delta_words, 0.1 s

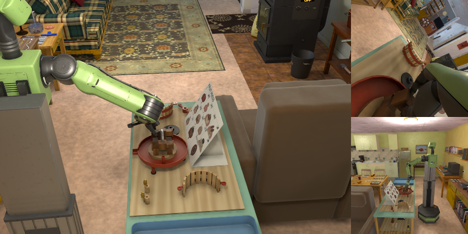R -120 1122 1497, 34 94 5, -9 -2 100, 10, tips 14 30 124, 15 66 125, 7 45 62, -10 43 56. Base. Camera 1292, -1 57 82, 100 1 0

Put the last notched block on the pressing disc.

R near 1 cw 1 close 10t508540479i509457476m500500500r500500500 B500500500
